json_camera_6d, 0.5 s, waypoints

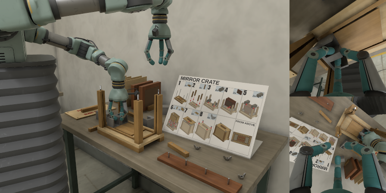R 61 -146 923, 1 96 26, -72 -18 67, 41, tips 0 -28 146, 25 14 146, -25 14 147. L -124 101 1086, 0 97 26, 73 18 -66, 18, tips 0 16 146, 16 -9 145, -15 -8 146. Base. Camera 1261, -1 -97 -26
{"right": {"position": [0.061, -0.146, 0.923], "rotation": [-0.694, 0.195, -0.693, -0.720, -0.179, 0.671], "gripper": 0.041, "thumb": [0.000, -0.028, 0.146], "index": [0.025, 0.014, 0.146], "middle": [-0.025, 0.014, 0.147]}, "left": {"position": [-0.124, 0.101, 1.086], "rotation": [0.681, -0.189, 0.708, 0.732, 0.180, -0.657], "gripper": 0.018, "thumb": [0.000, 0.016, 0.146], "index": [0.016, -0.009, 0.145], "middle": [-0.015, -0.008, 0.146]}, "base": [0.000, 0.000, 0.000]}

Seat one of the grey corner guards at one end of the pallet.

{"right": {"position": [0.061, -0.146, 0.923], "rotation": [-0.694, 0.195, -0.693, -0.720, -0.178, 0.671], "gripper": 0.041, "thumb": [0.000, -0.029, 0.146], "index": [0.025, 0.014, 0.146], "middle": [-0.025, 0.014, 0.147]}, "left": {"position": [-0.124, 0.102, 1.087], "rotation": [0.681, -0.189, 0.708, 0.733, 0.180, -0.656], "gripper": 0.025, "thumb": [0.000, 0.019, 0.146], "index": [0.019, -0.011, 0.146], "middle": [-0.018, -0.011, 0.146]}, "base": [0.000, 0.000, -0.001]}
